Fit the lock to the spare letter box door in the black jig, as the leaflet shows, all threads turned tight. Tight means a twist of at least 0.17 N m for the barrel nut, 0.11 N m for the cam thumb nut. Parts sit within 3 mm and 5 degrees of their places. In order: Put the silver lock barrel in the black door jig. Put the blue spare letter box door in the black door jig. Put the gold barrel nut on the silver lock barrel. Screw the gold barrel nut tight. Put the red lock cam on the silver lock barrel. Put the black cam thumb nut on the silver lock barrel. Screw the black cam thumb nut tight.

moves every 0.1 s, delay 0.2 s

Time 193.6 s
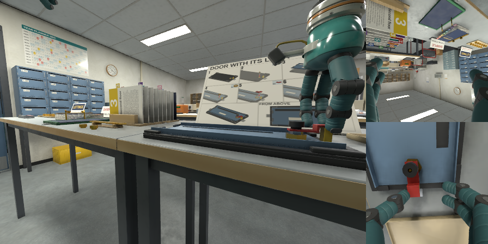C505 R559506302500600498549501587047t500466646i512531646m488531646e605448246 L399433335491550586400492494126t500575645i512426647m488426647e477405304

R497499497
R498499499t500521491
R499497500t500516493
R500492502t500511495
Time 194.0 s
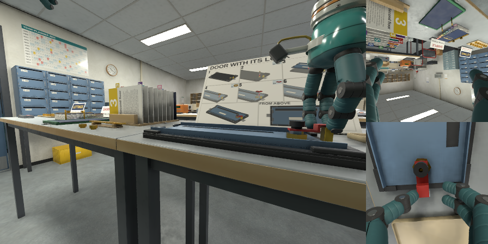C505 R557506299500600499549500587031t500482642i512531646m488531646e606447244 L399433335491550586400492495126t500575645i512426647m488426647e477405304

R501487501t500500501
R502478498502500500500t500488503i500508500m500508500
R501475491503500500500t500469507i500516500m500517500e503483487
R502473483508500499500t500465505i500516500e509483478
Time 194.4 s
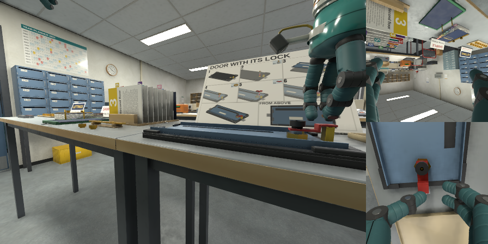C505 R557501298501600500550499587024t500490639i512531646m488531646e606445243 L399433336491550586400492495126t500575645i512426647m488426647e477405303

R503471476513500498500t500473503e515483467
R504472473516500498500m500505500
R504473474516500498500t500494500
R503476477514500498500
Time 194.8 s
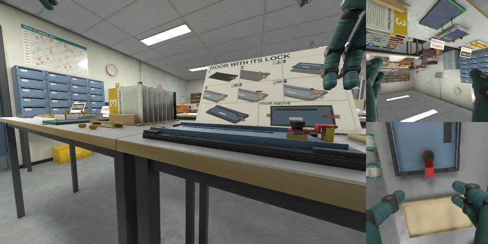C505 R558489291503599516550485585074t500455646i512547647m488546646e610439233 L399434335491550586400492495126t500575645i512426647m488426647e477405303

R503480480511500498500
R503484484506500499500
R502488489503500500500
R501493494
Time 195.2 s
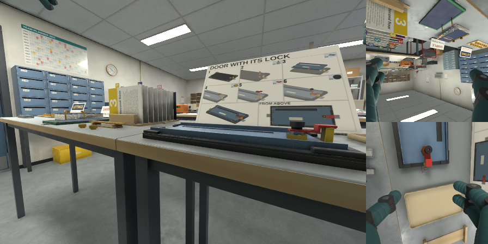C505 R560480281506593535549467581079t500451646i512547646m488548647e615434218 L399434335491550586400492495126t500575645i512426647m488426647e477405303

hold
hold
hold
hold
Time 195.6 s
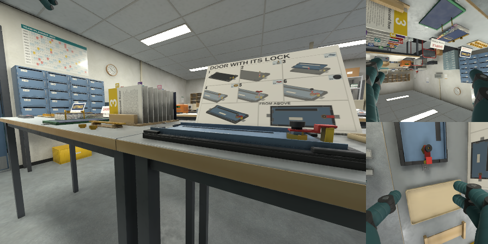C505 R560477279506593537549465580079t500451646i512547646m488548647e616433214 L399434336491550586400492495126t500575645i512426647m488426647e477405303

hold
hold
hold
hold
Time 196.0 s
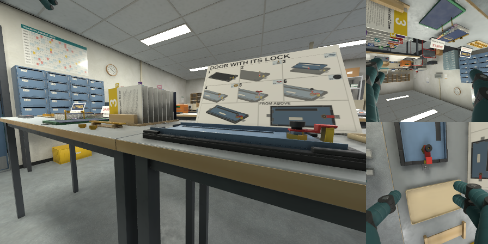C505 R560477279506593536549466580079t500451646i512547646m488548647e616433214 L399434335491550586400492495126t500575645i512426647m488426647e477405303

hold
hold
hold
hold
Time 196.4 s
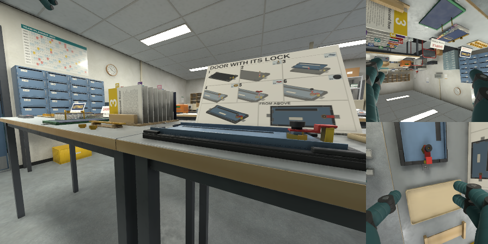C505 R560477279506593536549466580079t500451646i512547646m488548647e616433214 L399434335491550586400492495126t500575645i512426647m488426647e477405303

done
